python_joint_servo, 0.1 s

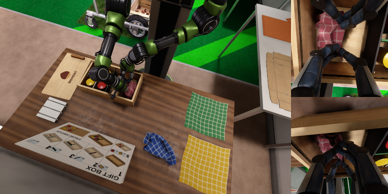R joints -5 10 63 41 -87 90, 441 -118 70, -25 -1 -97, 5 -100 0, 0, tips 0 -4 146, 12 8 147, -12 3 146. L joints -52 -1 77 19 -35 126, 365 -122 71, 29 1 -96, 5 -100 0, 0, tips 0 4 146, 12 -8 148, -12 -9 147. Torso joints 843. Base. Camera 772 98 813, -41 -8 -91, -33 94 7
right.servo_j([-0.084, 0.179, 1.097, 0.707, -1.517, 1.571])
right.gripper.move(0.000)
right.move_thumb(0.000, -0.004, 0.146)
right.move_index(0.012, 0.008, 0.147)
right.move_middle(-0.012, 0.003, 0.146)
left.servo_j([-0.905, -0.025, 1.337, 0.340, -0.613, 2.206])
left.gripper.move(0.000)
left.move_thumb(0.000, 0.004, 0.146)
left.move_index(0.012, -0.008, 0.148)
left.move_middle(-0.012, -0.009, 0.147)
torso.move(0.843)
base.move(0.000, 0.000, 0.000)

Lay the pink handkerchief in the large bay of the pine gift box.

right.servo_j([-0.071, 0.185, 1.076, 0.703, -1.513, 1.551])
right.move_thumb(0.000, 0.006, 0.142)
right.move_index(0.012, -0.001, 0.144)
right.move_middle(-0.012, -0.001, 0.144)
left.servo_j([-0.915, -0.005, 1.301, 0.339, -0.595, 2.210])
left.move_thumb(0.000, -0.006, 0.142)
left.move_index(0.012, 0.001, 0.144)
left.move_middle(-0.012, -0.001, 0.144)
